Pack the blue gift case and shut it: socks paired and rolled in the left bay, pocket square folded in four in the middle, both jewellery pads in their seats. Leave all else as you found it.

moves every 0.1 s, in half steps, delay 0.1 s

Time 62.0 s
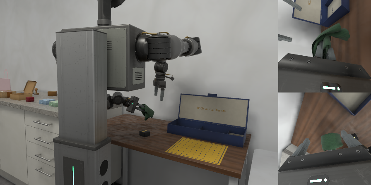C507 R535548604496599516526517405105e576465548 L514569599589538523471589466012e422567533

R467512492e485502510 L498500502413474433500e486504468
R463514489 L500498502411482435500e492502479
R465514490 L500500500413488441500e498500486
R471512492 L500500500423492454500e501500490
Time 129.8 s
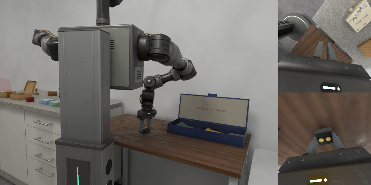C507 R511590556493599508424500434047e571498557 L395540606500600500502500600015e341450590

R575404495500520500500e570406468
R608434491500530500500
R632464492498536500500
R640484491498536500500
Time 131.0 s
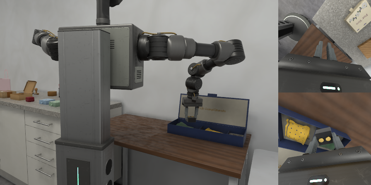C507 R583572552499599510400499496047e614475502 L395540606500600500502500600015e341450590

R638498491500536498500e509496445
R640496491500538498500
R640496491500538498500
R638498491500536498500
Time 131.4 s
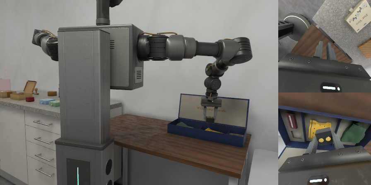C507 R612571550502599510402500522047e616474490 L395540606500600500502500600015e341450590

R638498491500536498500
R636500490500536500500
R614514494500532498500e496506532
R589534495500524498500
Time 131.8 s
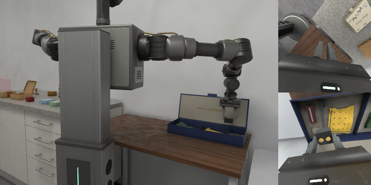C507 R639571548504599510411499545047e616475489 L395540606500600500502500600015e341450590

R555554499500514498500
R528566499500508498500
R510560501
R502542500
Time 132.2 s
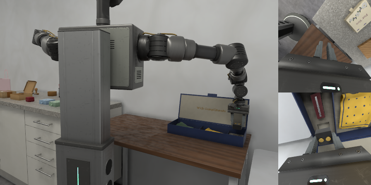C507 R650582547506599509416500554047e615480497 L395540606500600500502500600015e341450590

R498524502500500500500
R496512502
hold
hold
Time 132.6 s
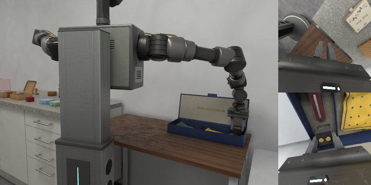C507 R650586548506599509416500554047e614484499 L395540606500600500502500600015e341450590

R500500500
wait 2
R498502500
R498506500
R498510500
R500512500
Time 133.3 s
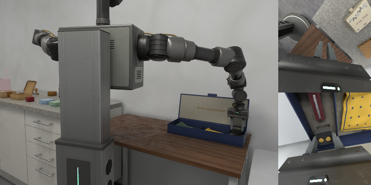C507 R649587548506599509416500554047e614484499 L395540606500600500502500600015e341450590

R500512500
R500512500
R500510500
R500510500
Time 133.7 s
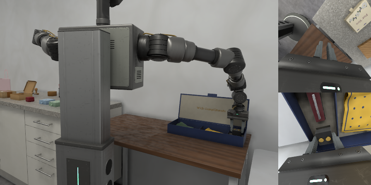C507 R649589548506599509416500554047e614486500 L395540606500600500502500600015e341450590

R500510500
R500510500
R500510500
R500510500
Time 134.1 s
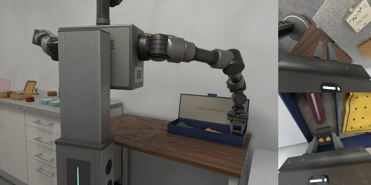C507 R649592548506599509416500554047e613487501 L395540606500600500502500600015e341450590

R500510500
R498510500
R498510500
R500510500
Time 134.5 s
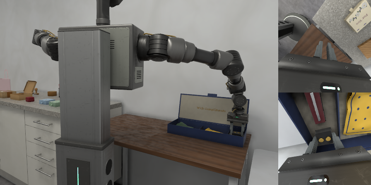C507 R649594548506599509416500554047e613489502 L395540606500600500502500600015e341450590

R500510500
R500510500
R500510500
R500500500
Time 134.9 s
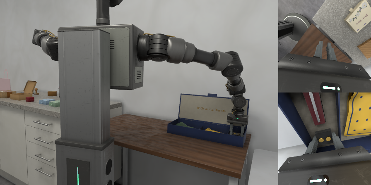C507 R649596548506599509416500554047e612490503 L395540606500600500502500600015e341450590

hold
hold
hold
hold
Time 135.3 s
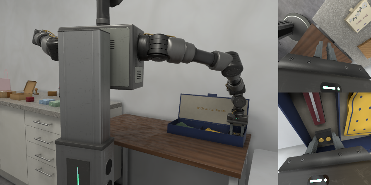C507 R649596548506599509416500554047e612490503 L395540606500600500502500600015e341450590

hold
R500500500500500500510
R500500500500500500508
hold
hold
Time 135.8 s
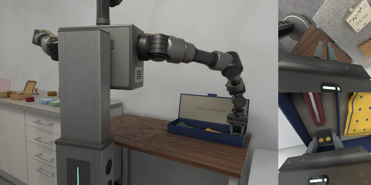C507 R649596548506599509416500554052e612490503 L395540606500600500502500600015e341450590

R500498500
hold
R500488500
R500468500
R498436502
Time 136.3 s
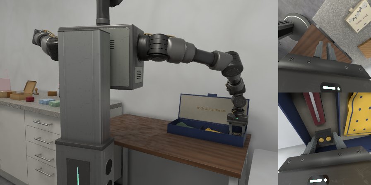C507 R649595548506599509416500554055e612489502 L395540606500600500502500600015e341450590

R496402503
R487378510504500498527
R471372523507500495500
R455380535509500493500e507446457
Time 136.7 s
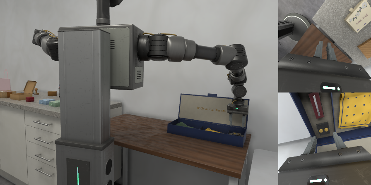C507 R649581548506599510416500554055e615480495 L395540606500600500502500600015e341450590

R442390549511500493500
R433398556513502494500
R426400561513500492500
R424400563513500492500
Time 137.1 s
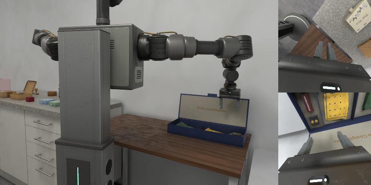C507 R639557556511598517416500554082e616471488 L395540606500600500502500600015e341450590

R424400563515500492500
R435412573515500492500
R455432591515500490500e489468555
R482464597513500492500e486474565
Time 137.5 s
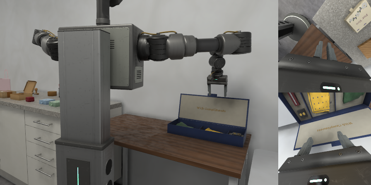C507 R623535570518594528416500554082e616465492 L395540606500600500502500600015e341450590

R506496579511500493500
R516512550
R514512520
hold
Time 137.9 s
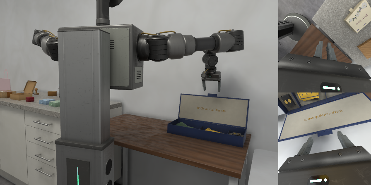C507 R622532586523591534416500554082e613462502 L395541607500600500502500600015e341450590

hold
hold
hold
hold
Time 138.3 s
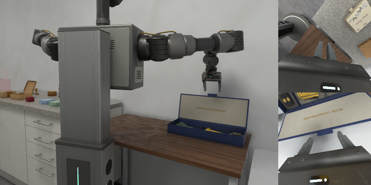C507 R623532587523591535416500554082e613463503 L395540606500600500502500600015e341450590

hold
R500500500
hold
hold
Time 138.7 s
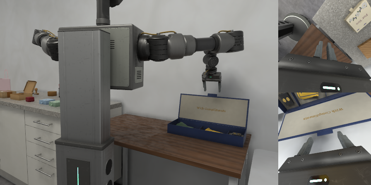C507 R623532587523591535416500554082e613463503 L395540606500600500502500600015e341450590

hold
hold
R502506502
R503514504
